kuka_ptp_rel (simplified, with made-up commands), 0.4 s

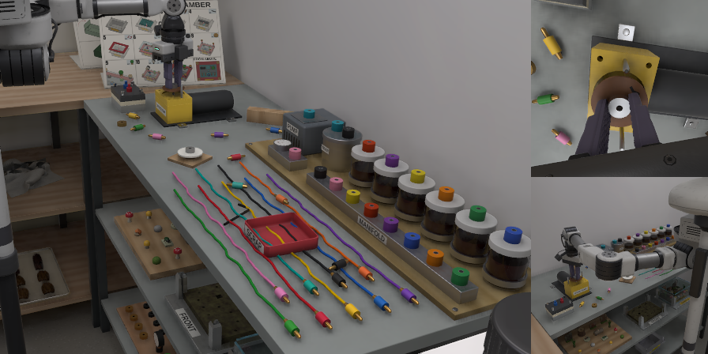R joints -74 94 87 96 86 92 -125, 720 231 106, 0 0 -100, 98 22 0, 22. Torso joints 654. Base. Camera -174 -1436 680, 54 73 -41, 82 -58 5

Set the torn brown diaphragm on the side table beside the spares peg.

PTP_REL {A1 -0.94, A2 2.10, A3 -4.33, A4 4.23, A5 -2.98, A6 3.43, A7 1.29}
GRIP(16.0)
SET_torso({t1 1.0})
